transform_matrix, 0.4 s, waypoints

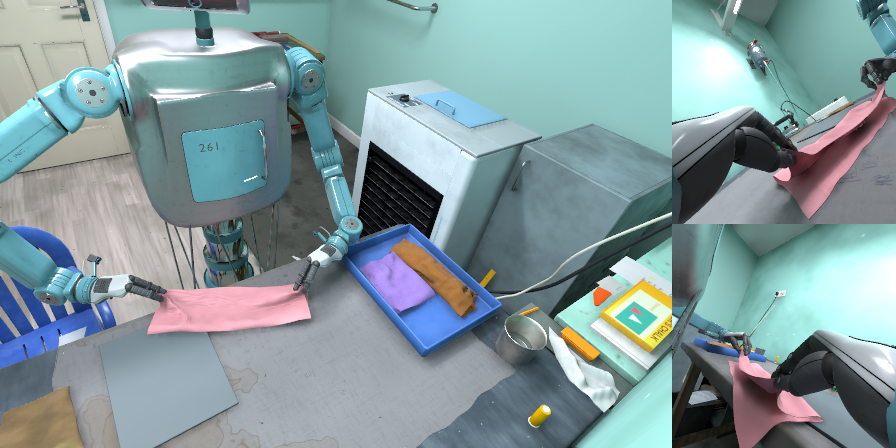R 238 -237 52, 24 79 -57, 62 33 72, 0, tips 13 44 124, 21 50 125, 3 47 125. L 375 78 47, 23 -69 -68, -45 54 -71, 0, tips 16 -42 125, 23 -51 126, 3 -43 123. Base. Camera 945 -253 814, -62 46 -64, 53 84 9
right matrix: -0.750 0.617 0.238 0.238 0.520 0.326 0.789 -0.237 0.410 0.716 -0.566 0.052; gripper: 0.000; thumb: 0.013 0.044 0.124; index: 0.021 0.050 0.125; middle: 0.003 0.047 0.125
left matrix: -0.861 -0.452 0.234 0.375 -0.474 0.544 -0.692 0.078 0.186 -0.707 -0.683 0.047; gripper: 0.000; thumb: 0.016 -0.042 0.125; index: 0.023 -0.051 0.126; middle: 0.003 -0.043 0.123
base: 0.000 0.000 0.000

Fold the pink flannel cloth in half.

right matrix: -0.751 0.616 0.238 0.234 0.520 0.328 0.789 -0.235 0.408 0.716 -0.567 0.048; thumb: 0.018 0.067 0.114; index: 0.019 0.033 0.118; middle: 0.005 0.038 0.121
left matrix: -0.861 -0.451 0.233 0.373 -0.473 0.546 -0.691 0.081 0.185 -0.706 -0.684 0.044; thumb: 0.018 -0.067 0.114; index: 0.019 -0.033 0.118; middle: 0.005 -0.038 0.121
